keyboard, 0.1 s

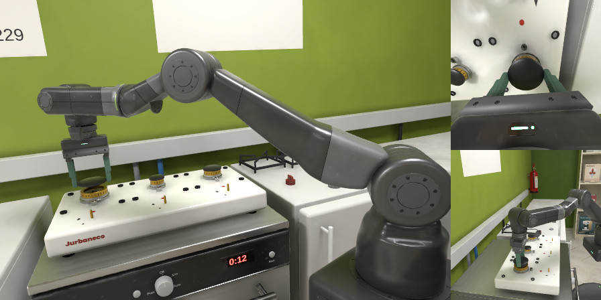R -387 240 775, 0 100 0, -93 0 -35, 75. Base. Camera 1215, -1 23 97, 100 7 0

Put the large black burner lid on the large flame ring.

> f5 x10
